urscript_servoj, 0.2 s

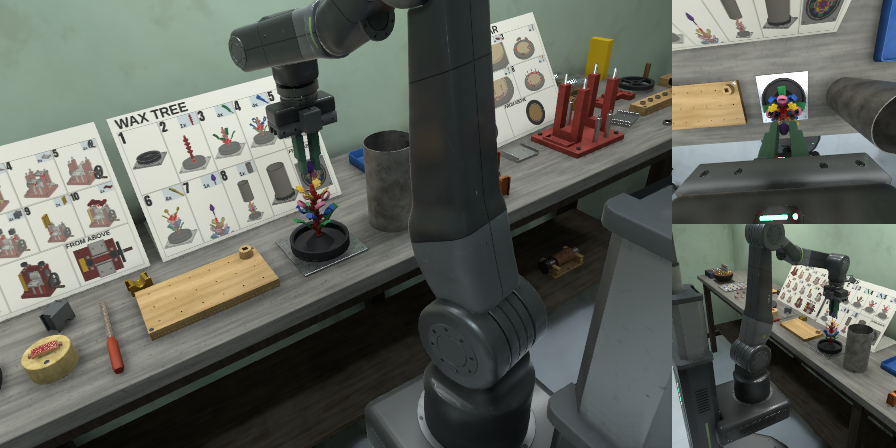R joints -13 18 86 0 76 11, 485 28 183, 0 0 -100, 2 -100 0, 14. Torso joints 336. Base. Camera -280 338 584, 76 -35 -54, -47 -88 -10
servoj([-0.2187, 0.3063, 1.5040, 0.0007, 1.3322, 0.1957])
rq_move(222)
set_torso([0.336])
set_base([0.000, 0.000, 0.0000])

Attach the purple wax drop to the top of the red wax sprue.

servoj([-0.2204, 0.3096, 1.5036, 0.0013, 1.3330, 0.1971])
rq_move(255)
set_base([0.000, 0.000, -0.0001])
